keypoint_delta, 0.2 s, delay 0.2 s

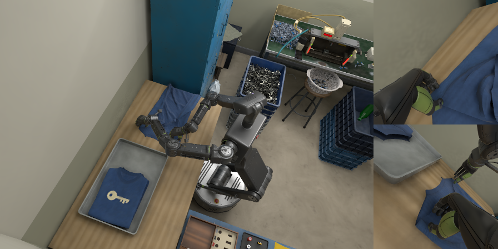R 68 1664 918, 0 100 0, -98 0 20, 25, tips 15 27 124, 21 67 125, 4 67 125, -13 68 122, -27 70 109. L -176 1660 1032, -1 100 0, 80 1 -61, 27, tips 15 -26 124, 21 -68 125, 4 -68 125, -13 -68 121, -27 -70 110. Base. Camera 2490, 8 84 53, 100 -9 0

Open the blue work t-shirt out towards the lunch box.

R500504500504501499495501501t500500500i500500500m500500500r500500500l500500500 L500503500504501497497501502t500500500i500501500m500499500r500500500l500500500 B500500500
